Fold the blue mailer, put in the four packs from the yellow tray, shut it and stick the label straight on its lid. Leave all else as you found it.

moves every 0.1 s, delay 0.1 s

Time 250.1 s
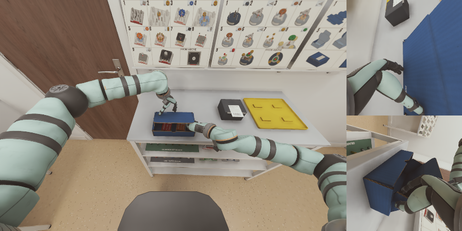C549 R523616340502552586401492507016t513525604i519554605m505554605e612585273 L491614355472594481425466443081t513511603i518410604m504410605e425554310 E500545

hold
Li500503501
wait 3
Lt501497501i501503500
hold
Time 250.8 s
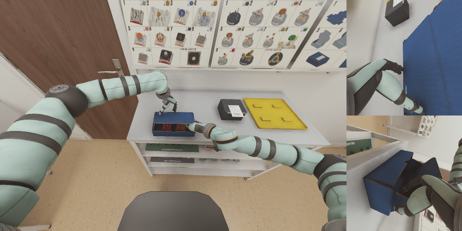C549 R523616340502552586401492507024t513521604i518557605m504558605e612585273 L491614355472594481425466443081t513510603i517411604m504410605e425554310 E500545

Li501504501
Li501506502
Li501508503
Li501509503
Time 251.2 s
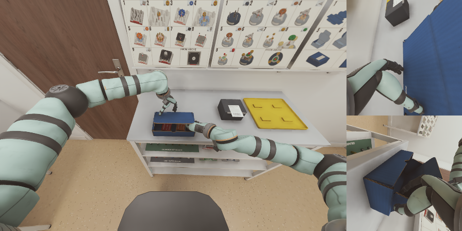C549 R523616340502552586401492507024t513521604i518557605m504558605e612585273 L491614355472594481425466443081t513510603i518411604m504410605e425554310 E500545

R499497495501500499500 Li500507502
R499496489502500499500 Li500506501
R500495482502500499500
R501493475502500499500 Lt501497500i499503500
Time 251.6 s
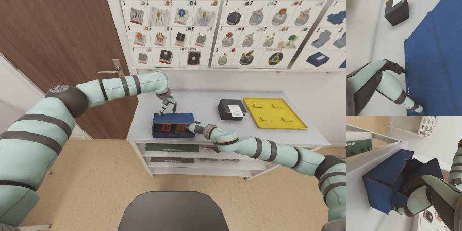C549 R523615338502550586401492507024t513521604i518557605m504558605e612586271 L491614355472594480425466443081t513509603i518419606m504410605e425554310 E500545

R514491478499499499500 Li499497500
R532490486493499499500 Li500493499
R538491491489500500500 Li500491498
R533492495490501500500 Lt501497500i500493498
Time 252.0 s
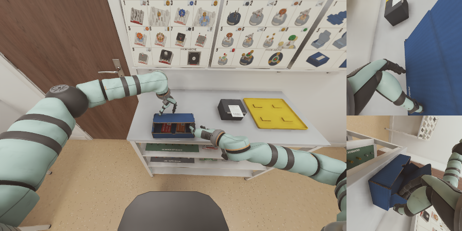C549 R530612330502553585400494506024t513521604i518557605m504558605e620579265 L491614355472594480425466443081t513508603i518418606m504410605e426554311 E500545

R522494497494500500500 L499500499
R509497498497500500500 Lt502498500
R501498499
hold
